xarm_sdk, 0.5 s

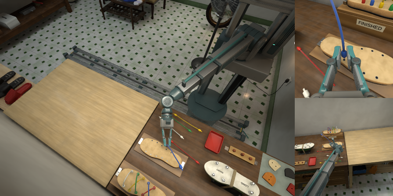R 848 -116 100, 77 50 -41, 55 -84 1, 12. Base. Camera 1109 -62 947, -45 -31 -84, -55 84 -1
arm.set_servo_cartesian([848.1, -115.6, 99.6, 178.6, -66.0, 34.4])
arm.set_gripper_position(105)
base.move(0.0, 0.0, 0.0)

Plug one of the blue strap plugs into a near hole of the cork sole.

arm.set_servo_cartesian([856.0, -110.1, 76.7, 179.9, -66.3, 33.0])
arm.set_gripper_position(0)
